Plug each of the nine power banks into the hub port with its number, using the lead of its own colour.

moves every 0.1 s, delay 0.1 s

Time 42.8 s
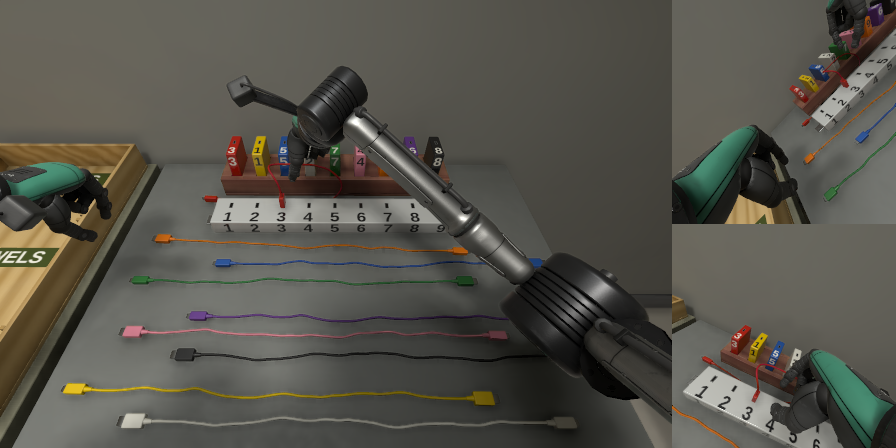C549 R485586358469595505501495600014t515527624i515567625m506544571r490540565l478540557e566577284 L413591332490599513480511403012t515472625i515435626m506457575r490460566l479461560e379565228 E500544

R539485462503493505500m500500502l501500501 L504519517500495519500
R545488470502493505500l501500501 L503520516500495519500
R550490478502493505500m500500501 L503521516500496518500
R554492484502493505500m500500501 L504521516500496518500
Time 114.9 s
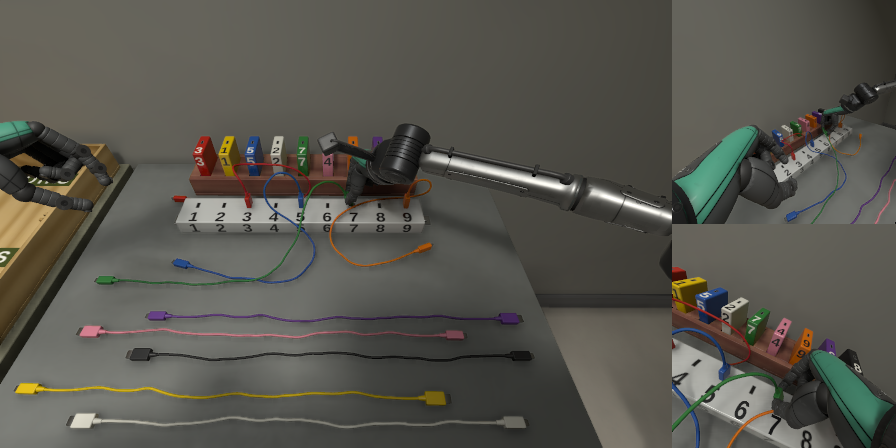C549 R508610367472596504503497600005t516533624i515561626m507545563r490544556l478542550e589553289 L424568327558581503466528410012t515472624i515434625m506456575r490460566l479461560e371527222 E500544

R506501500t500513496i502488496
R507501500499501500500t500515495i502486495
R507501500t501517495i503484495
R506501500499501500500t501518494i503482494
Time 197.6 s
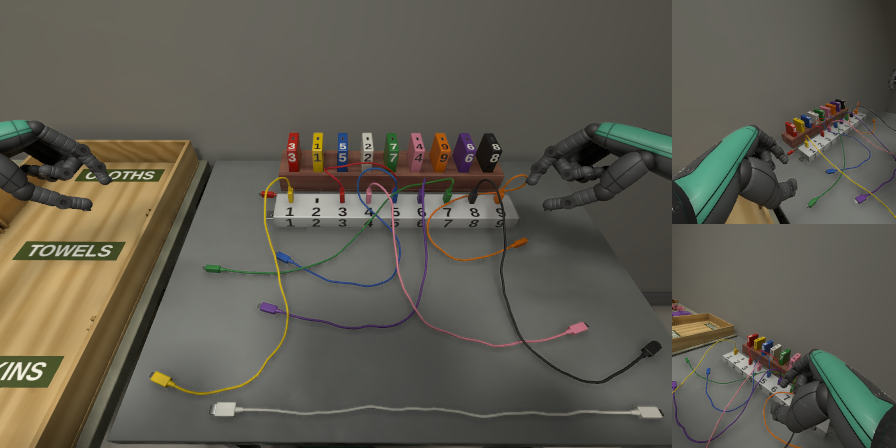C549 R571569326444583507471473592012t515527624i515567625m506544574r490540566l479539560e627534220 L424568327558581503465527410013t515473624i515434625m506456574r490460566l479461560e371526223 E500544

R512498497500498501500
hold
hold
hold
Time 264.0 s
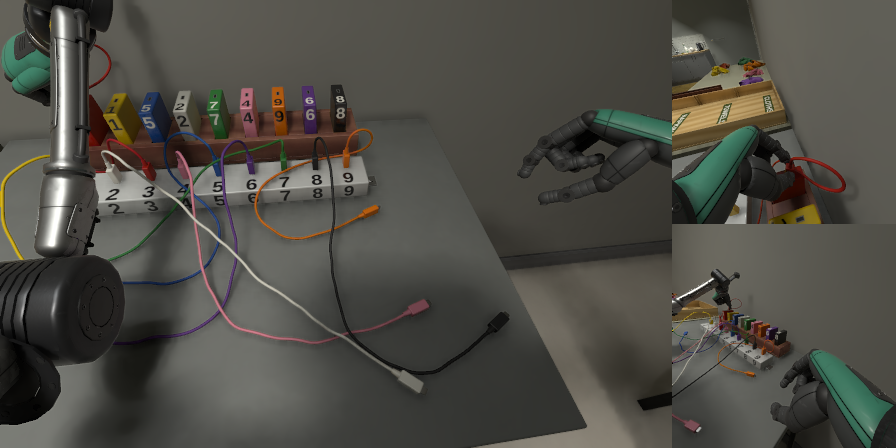C551 R565565321442582497457472586012t515527624i515567625m506544574r490540566l479539560e626519224 L400568376487585550599506516000t514462624i521444626m507455563r490457556l478458551e436570279 E492540

L499505500499500500500i502524489
L499505500498500499500t507478491i504523489
L500504500498500499500
hold
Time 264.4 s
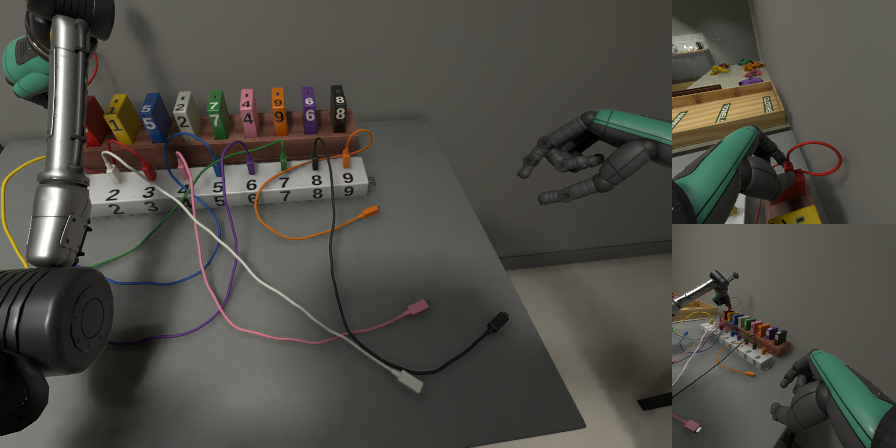C551 R565565322442582497457472586012t515527624i515567625m506544574r490540566l479539560e626519224 L400568376486585550599507516000t517463624i516444626m507455563r490457556l478458551e435570279 E492540

Lt501478491
hold
hold
L500504500t500479491i504522490
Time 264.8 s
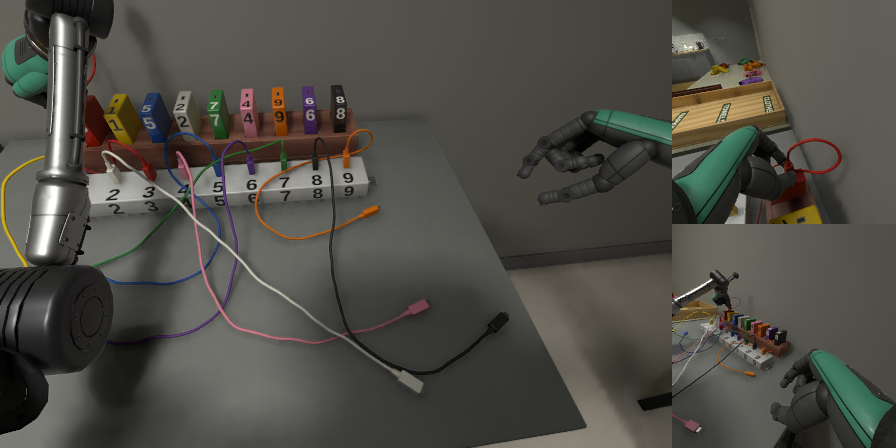C551 R565565322442582497457472586012t515527624i515567625m506544574r490540566l479539560e626519224 L400568376486586550599506516000t518463624i516444626m507455563r490457556l478458551e435569279 E492540

L500505500498500500500
L500504501495500499500
L500504501491500498500t500480492i503522491
L500504502489500498500
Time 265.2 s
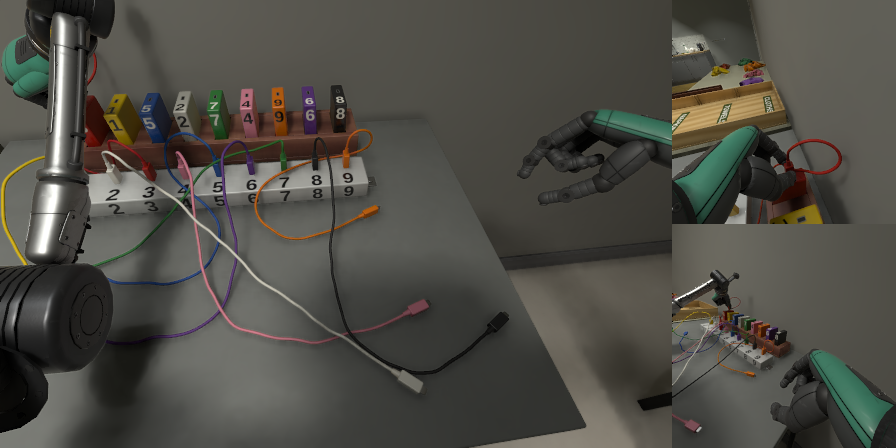C551 R565565322442582497457472586012t515527624i515567625m506544574r490540566l479539560e626519224 L400568376486587548599507515000t518462624i518444626m507455563r490457556l478458551e435569280 E492540

L501504501488500498500
L501504501488500497500
L501504501489500497500t499481493
L501505500493500498500
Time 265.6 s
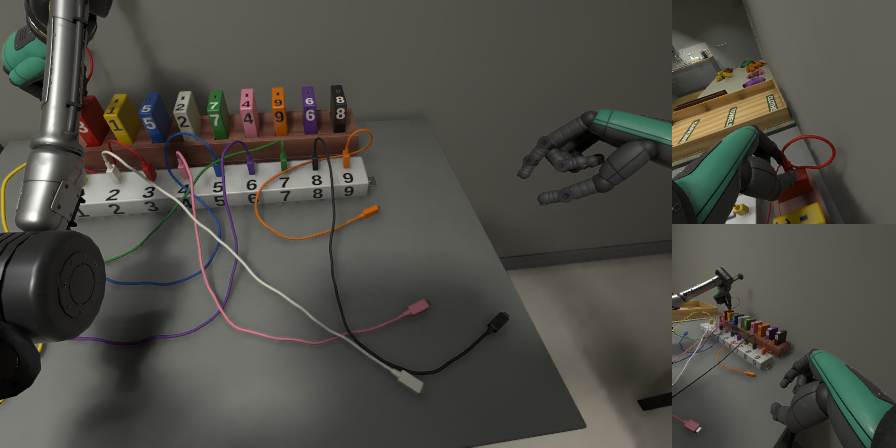C551 R565566322442582497457472586012t515527624i515567625m506544574r490540566l479539560e626519224 L400568376488593534599507514000t518462624i516443626m507455563r490457556l478458551e435561284 E492540

L501505499
hold
hold
hold
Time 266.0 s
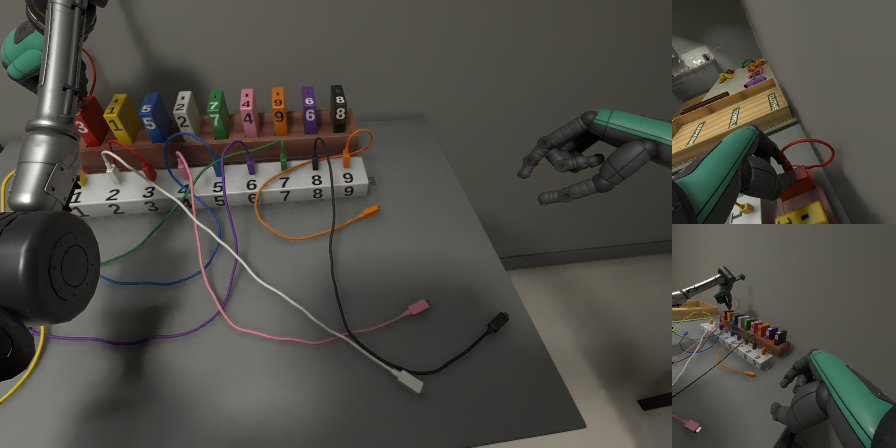C551 R565566322442582497457472586012t515527624i515567625m506544574r490540566l479539560e626519224 L400568376489595529599507514000t518462624i516443626m507455563r490457556l478458551e435558286 E492540

L501504501499501500500t498481492i505524489
L501504502499502500500t498480492i505525489
L501504502499503499500t498479491
hold
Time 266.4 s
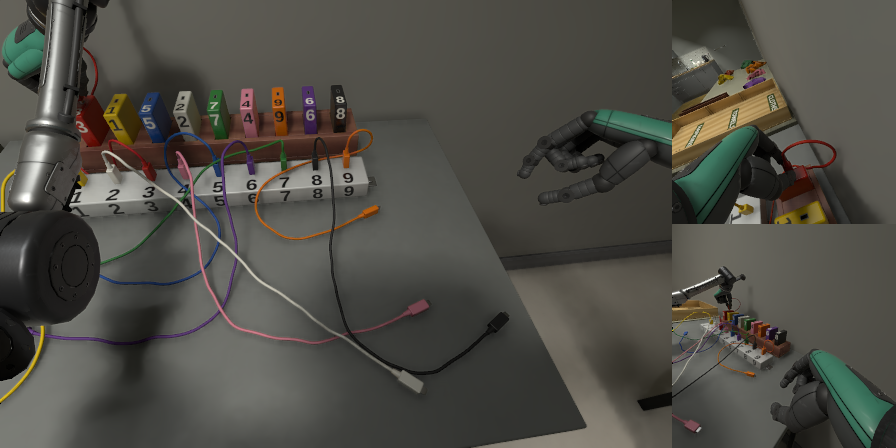C551 R565565322442582497457472586012t515527624i515567625m506544574r490540566l479539560e626519224 L400568376489595529599508513000t518462624i516443626m507455563r490457556l478458551e435558286 E492540

L501505500
L501506500
hold
hold
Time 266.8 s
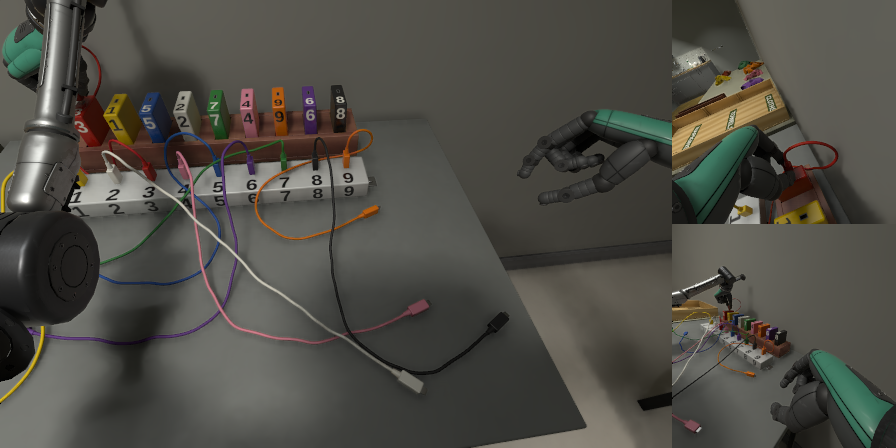C551 R565565322442582497457472586012t515527624i515567625m506544574r490540566l479539560e626519224 L400568376490595530599507511000t517462624i516443626m507455563r490457556l478458551e435558286 E492540

L500502500499500500500t498478490i505527487
L500499500500500500500t498477490i505528486
L500496500502501501500t499477490
L501495499504502501500t501476490
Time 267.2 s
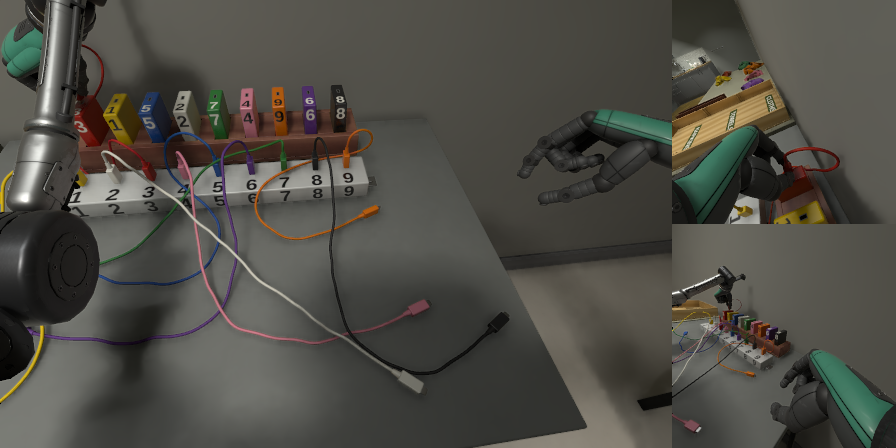C551 R565565321442582497457473586012t515527624i515567625m506544574r490540566l479539560e626519224 L400568376489595530599507511000t514462624i517444626m507455563r490457556l478458551e435558285 E492540

L500495498505504502500t503479492i503523489
L500497498506504502500t505486496i501516494
L500499499504503502500t507489497i501512496
hold
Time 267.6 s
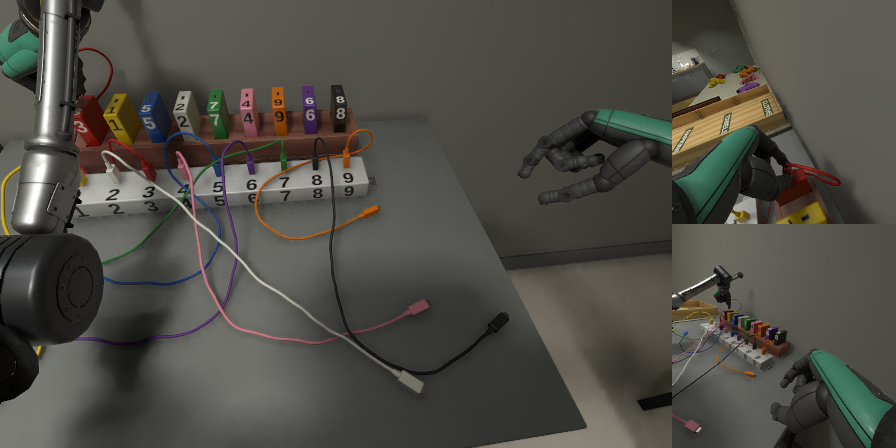C551 R565565321442582497457472586012t515527624i515567625m506544574r490540566l479539560e626519224 L401566376489592537599509507000t511463624i516444626m507455563r490457556l478458551e435563283 E492540

hold
hold
L500500499501496498500
L500501500501493496500
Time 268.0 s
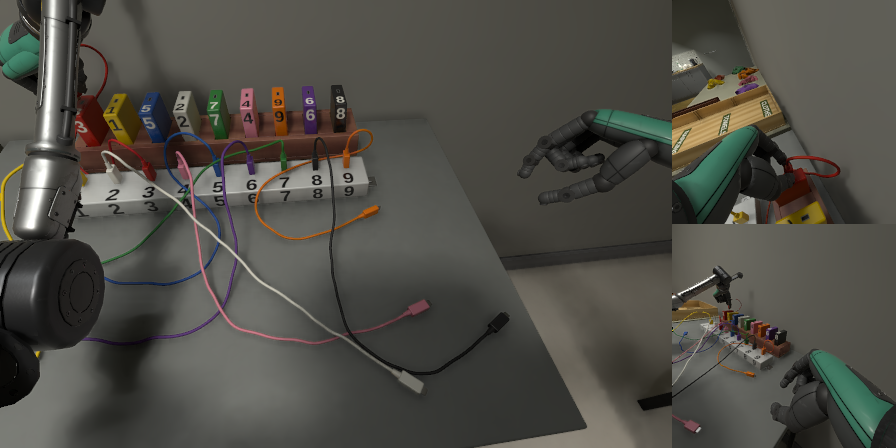C551 R565565321442582497457473586012t515527624i515567625m506544574r490540566l479539560e626519224 L400566376489592538599509508000t514464625i517444626m507455563r490457556l478458551e435563283 E492540

L500502500501490495500
L500502500502489494500
L500502500502490494500
L500501500501492495500t503488496i501512496
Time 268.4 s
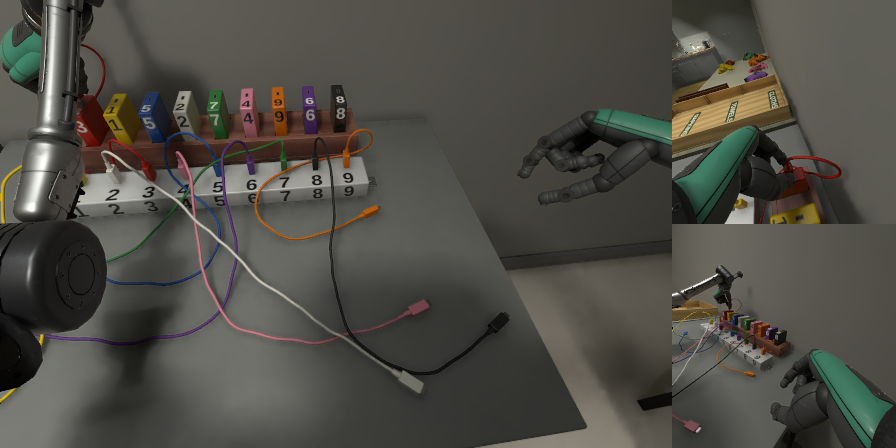C551 R565565321442582497457473586012t515527624i515567625m506544574r490540566l479539560e626519224 L401567376491592538597500522000t514464625i517444626m507455563r490457556l478458551e436559285 E492540

L500502500501495497500
L500504500t504488496
L500504501
L501504501t503487495i502514494
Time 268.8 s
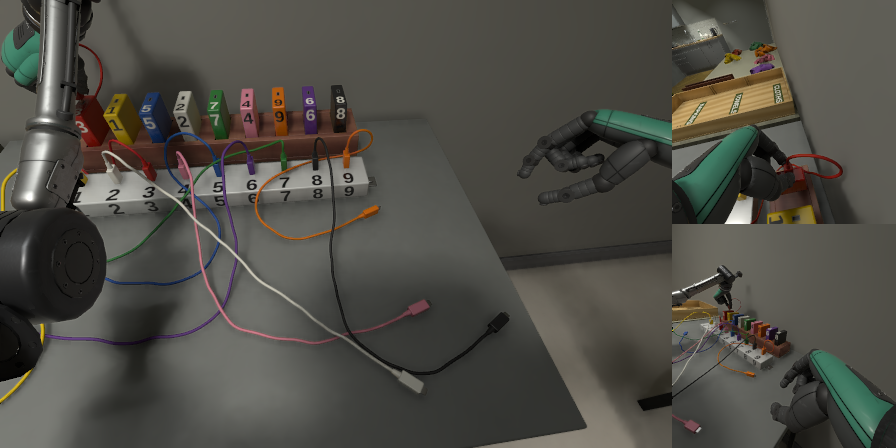C551 R565565322442582497457472586012t515527624i515567625m506544574r490540566l479539560e626519224 L400568376491592539596498527000t516463624i516443626m507455563r490457556l478458551e436558286 E492540

L501504501503500501500t503484494i503517493
L501504499507500501500t503482493i503518492
L501504498509500501500t503480492i503520491
L501504497509500501500t504478491i503523490
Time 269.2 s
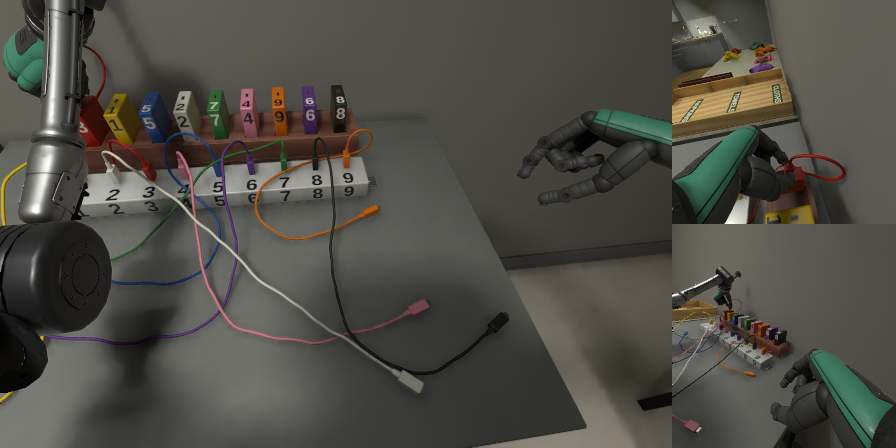C551 R565566322442582497457473586012t515527624i515567625m506544574r490540566l479539560e626519224 L400568376490589545596497527000t516463624i518444626m507455563r490457556l478458551e437560284 E492540

L501504498506501501500t504477491
L501505499
L501505500499500500500
L501505500497500499500
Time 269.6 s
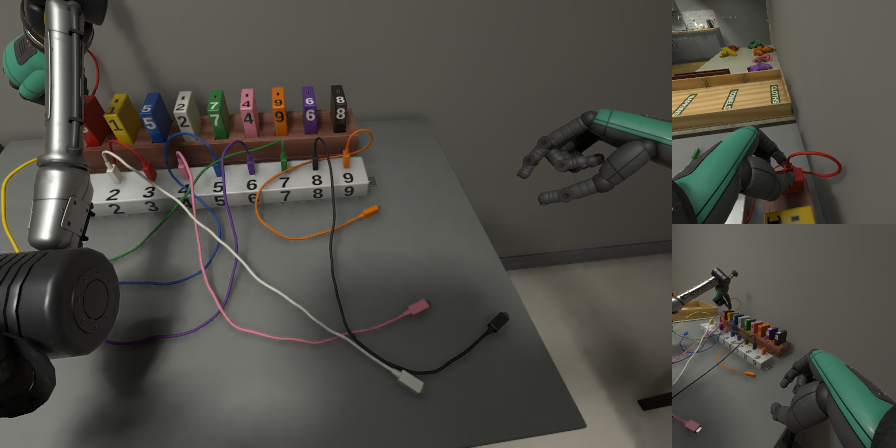C551 R565565322442582497457472586012t515527624i515567625m506544574r490540566l479539560e626519224 L400568376490585551596496526000t516462624i516444626m507455563r490457556l478458551e437566282 E492540

L501505501
hold
hold
hold
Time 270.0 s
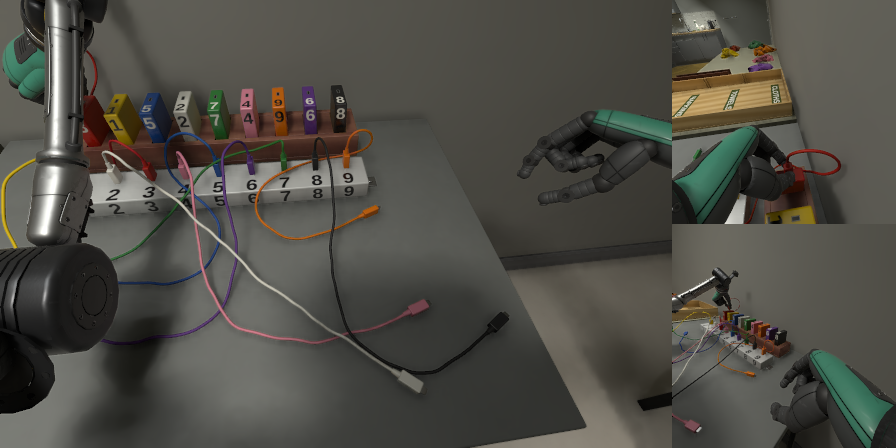C551 R565565322442582497457472586012t515527624i515567625m506544574r490540566l479539560e626519224 L400568376490586550596496527000t516462624i516443626m507455563r490457556l478458551e437565282 E492540

L501504501499501501500
L500502501499503502500
L500502500499503502500
L500502500499503502500
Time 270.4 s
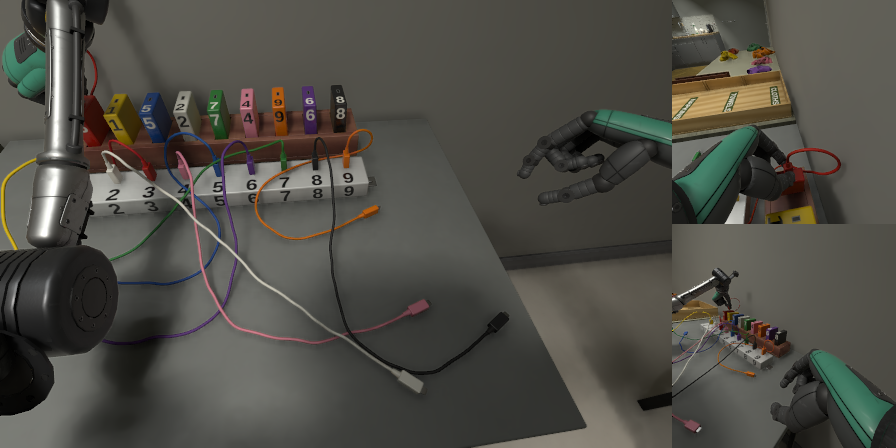C551 R565565322442582497457473586012t515527624i515567625m506544574r490540566l479539560e626519224 L400568376489586550597498525000t516462624i516443626m507455563r490457556l478458551e437566282 E492540

L501504500
L501505500
hold
L500505501
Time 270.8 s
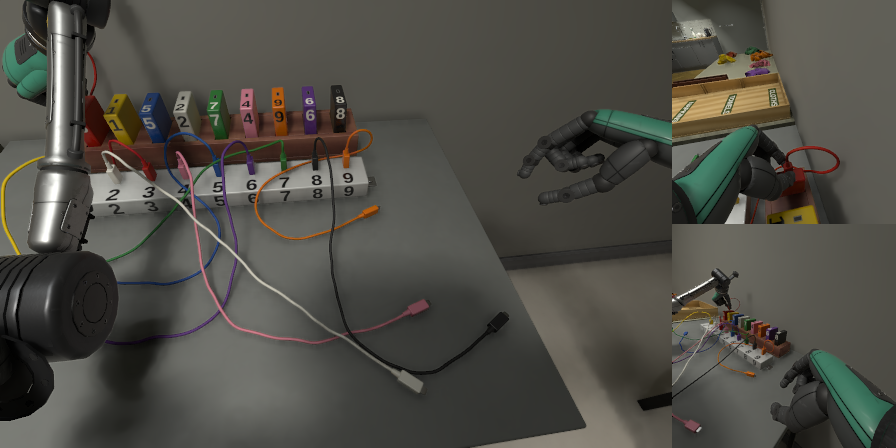C551 R565565322442582497457472586012t515527624i515567625m506544574r490540566l479539560e626519224 L400568376488586550597500523000t517462624i516443626m507455563r490457556l478458551e436567281 E492540

hold
Lt502479491i505524489
hold
hold
L500501500
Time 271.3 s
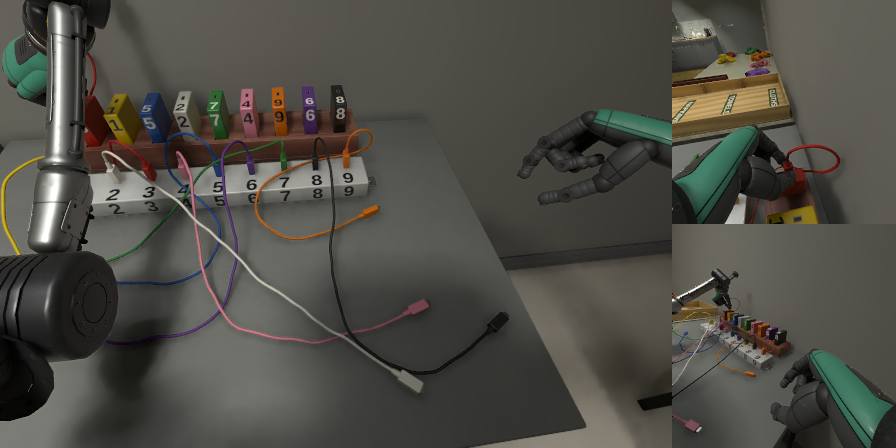C551 R565565322442582497457472586012t515527624i515567625m506544574r490540566l479539560e626519224 L400568376488586550597500523000t517462624i516444626m507455563r490457556l478458551e436567281 E492540

L500497500500500500500
L500496500
L501495500t501482493i504521491
L501496500t500488496i503514495
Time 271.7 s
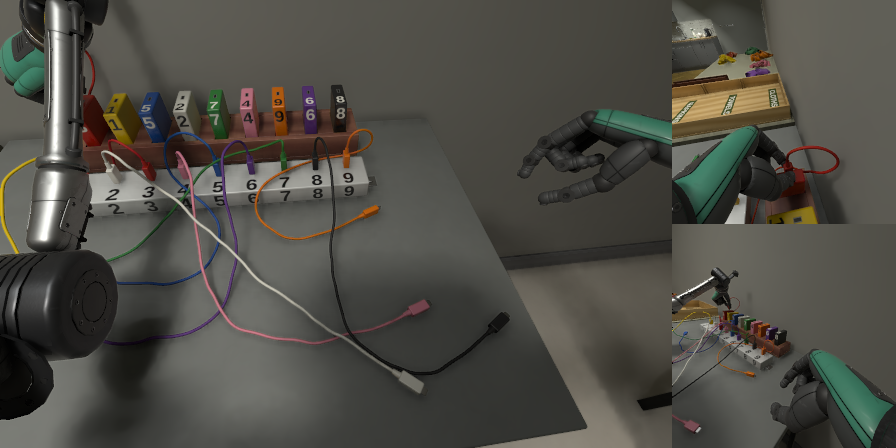C551 R565565321442582497457473586012t515527624i515567625m506544574r490540566l479539560e626519224 L400567375488586550597500523000t517462624i516444626m507455563r490457556l478458551e437567281 E492540

L500497500t500490497i502512496
hold
hold
hold
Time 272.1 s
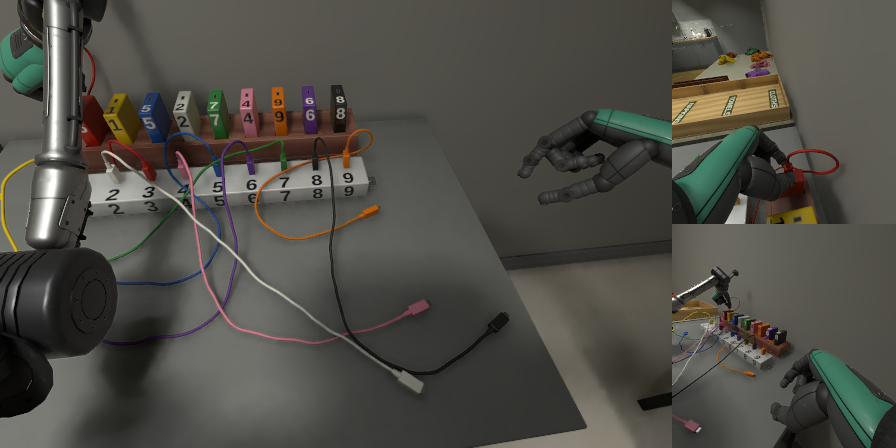C551 R565565321442582497457473586012t515527624i515567625m506544574r490540566l479539560e626519224 L400566375488586550597500523000t516464624i516444626m507455563r490457556l478458551e437566281 E492540

Le496500500
Le485499498
L500499500e475496497
Lt501488496i502513495e471493496
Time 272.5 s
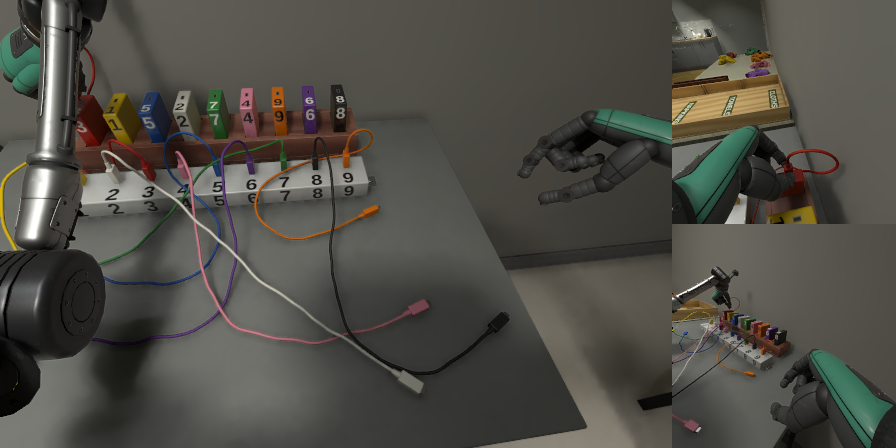C551 R565565321442582497457473586012t515527624i515567625m506544574r490540566l479539560e626519224 L401566376488586550597500523000t516464624i516444626m507455563r490457556l478458551e431565281 E492540

Le471491496
Lt501485495i503515494e471489496
L500499500t501483494i503517493e473487497
Lt502481493i504519492e474485497
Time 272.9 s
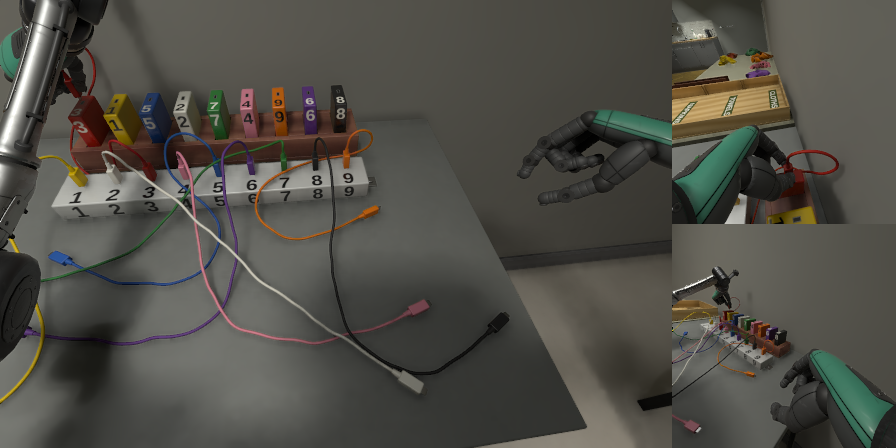C551 R565566322442582497457473586012t515527624i515567625m506544574r490540566l479539560e626519224 L400567376488586550597500523000t515463624i516444626m507455563r490457556l478458551e422562280 E492540

Lt503479492i504521491e476483497
Lt503477490i501523489e478482497
Lt506478491i498523489
Lt508478491i504523490
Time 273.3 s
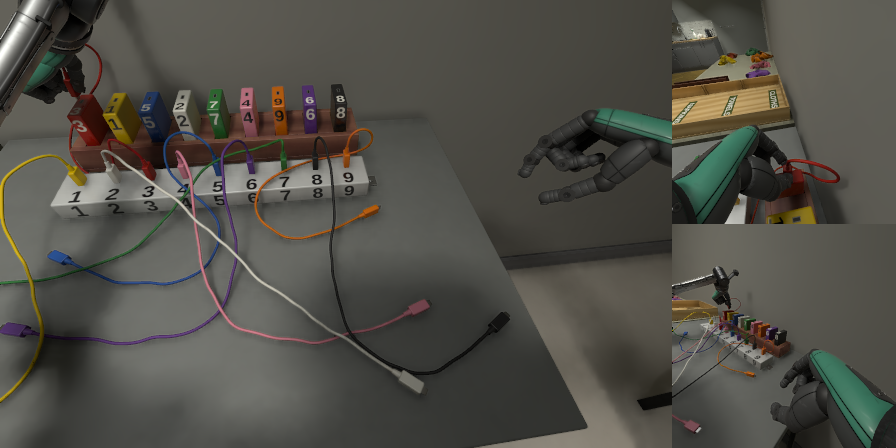C551 R565565321442582497457473586012t515527624i515567625m506544574r490540566l479539560e626518224 L400566375488586550597500523000t512463624i516444626m507455563r490457556l478458551e412555279 E492540

Lt508481493i504520492
Lt506487496i502513495
Lt504489496i502511496
hold
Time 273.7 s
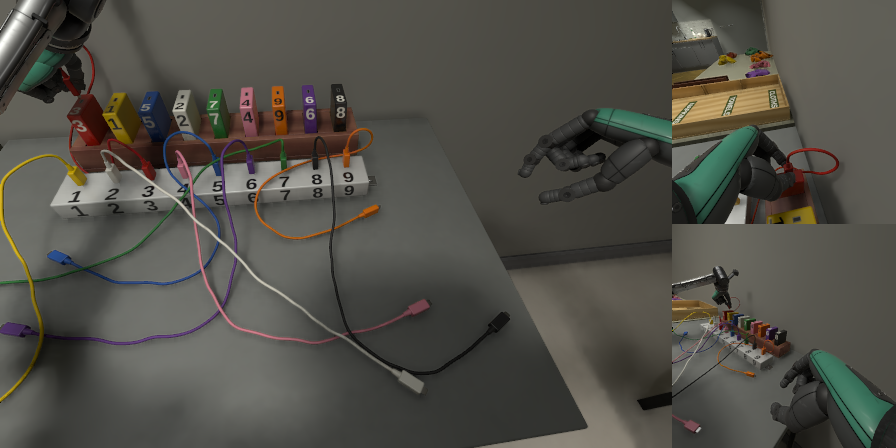C551 R565565321442582497457473586012t515527624i515567625m506544574r490540566l479539560e626518223 L400566375488586549597500523000t516463624i516444626m507455563r490457556l478458551e411555279 E492540

hold
L500500500498504501500t501489497
L499500500495507503500
L499500501493509504500e494495498
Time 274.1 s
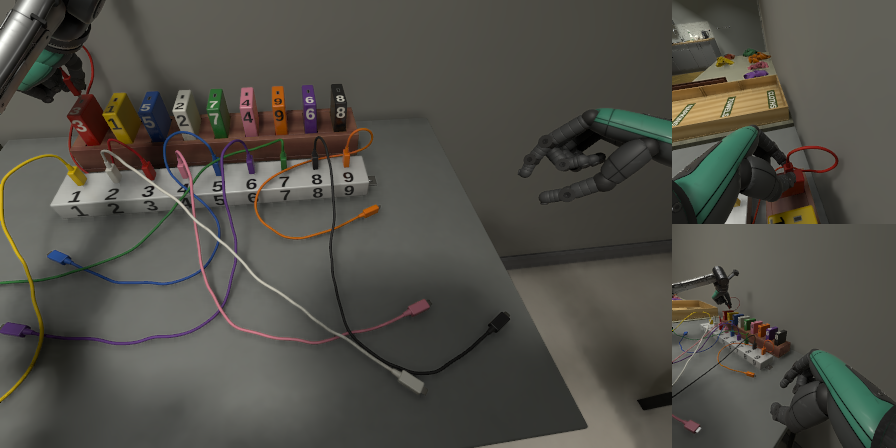C551 R565565321442582497457473586012t515527624i515567625m506544574r490540566l479539560e626518223 L401566375489587548598501520000t516464624i516444626m507455563r490457556l478458551e411555279 E492540

L499499501494509504500
L500499501496506502500
hold
L500500500
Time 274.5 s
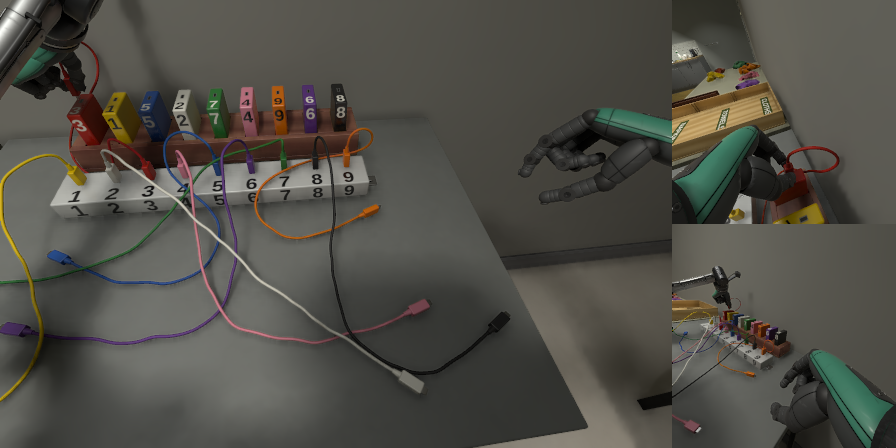C551 R565565321442582497457473586012t515527624i515567625m506544574r490540566l479539560e626518224 L400566376490590543599507510000t516464625i516444626m507455563r490457556l478458551e409553278 E492540

hold
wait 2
L499500499501501500500
L499501499501503500500
L499503500
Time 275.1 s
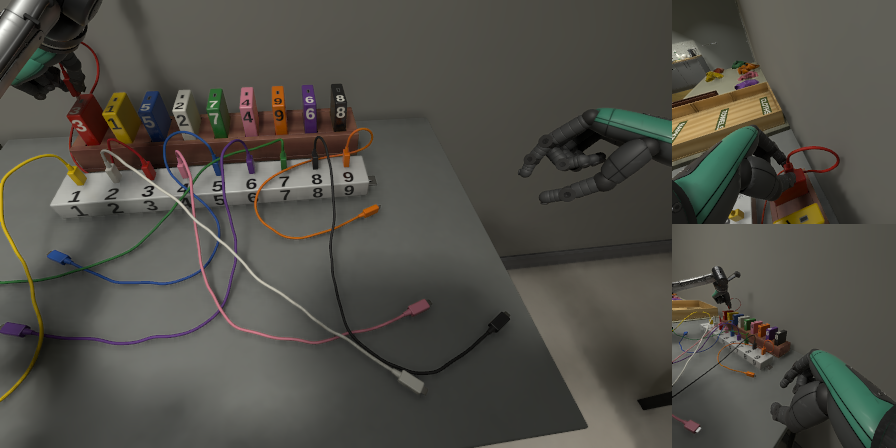C551 R565565321442582497457473586012t515527624i515567625m506544574r490540566l479539560e626518223 L400567375490590543599507509000t516464625i516444626m507455563r490457556l478458551e409553278 E492540

L500504500
L501503501
L501502501
L500503500504500500500t501486495i502513495
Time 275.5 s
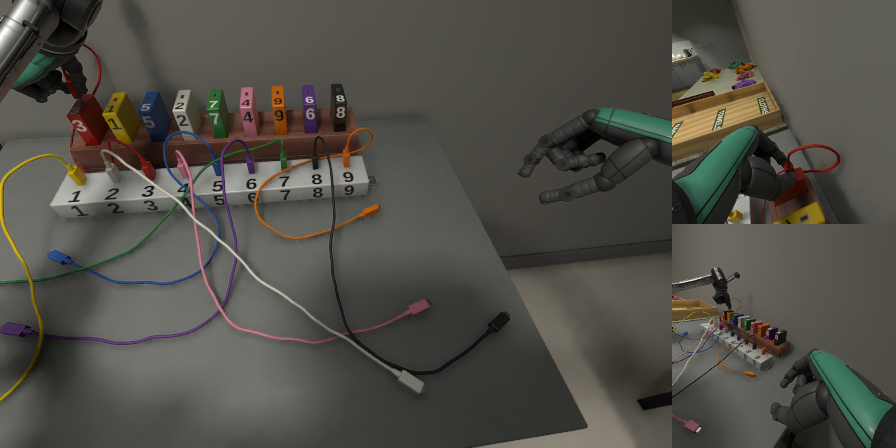C551 R565565321442582497457472586012t515527624i515567625m506544574r490540566l479539560e626518224 L400568376491589544600507507000t517464625i516444626m507455563r490457556l478458551e408554277 E492540

L499503498507500501500t501487496i502512496
L499503497509500502500t501485495i503514495
L500503497509500502500t501483494i503517494
L500503498506500501500t501481493i503520492
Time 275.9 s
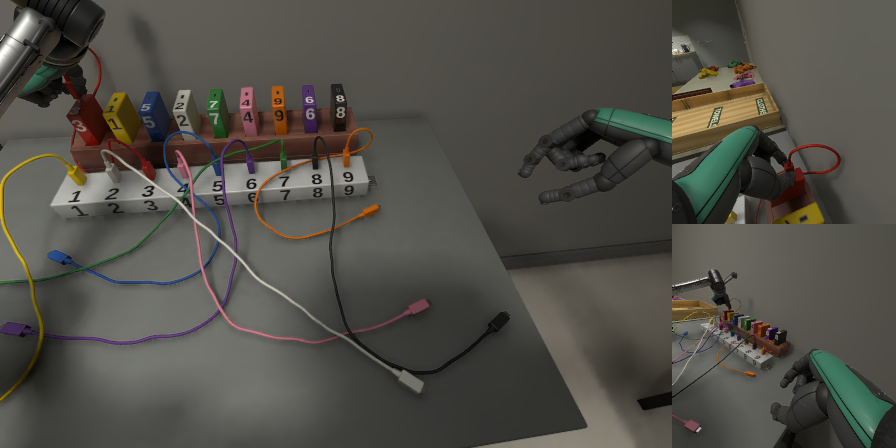C551 R565565321442582497457472586012t515527624i515567625m506544574r490540566l479539560e626518224 L400568375490584552599507508000t517463624i517443626m507455563r490457556l478458551e406557275 E492540

L499504499t501479492i503522491
Lt502477490i504524489
L500504500498500499500
hold
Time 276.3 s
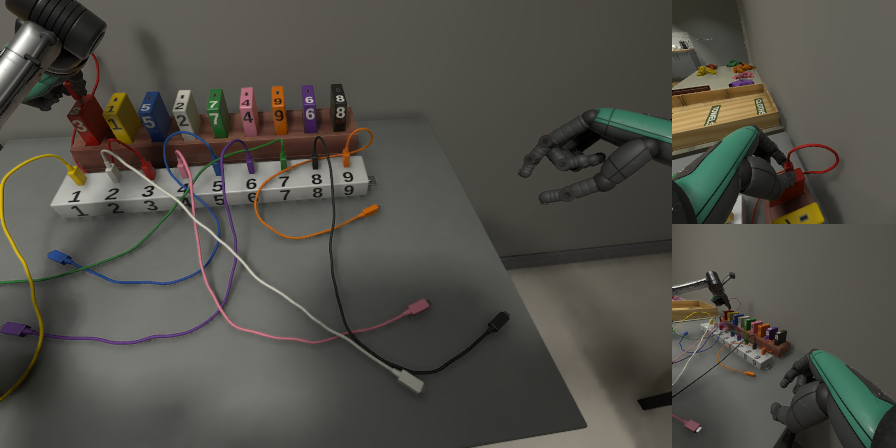C551 R565565321442582497457472586012t515527624i515567625m506544574r490540566l479539560e626518224 L400568375490583555599507508000t517462624i516444626m507455563r490457556l478458551e405559273 E492540

Lt501478491
hold
hold
L500501500500500500500
L500498500501500501500
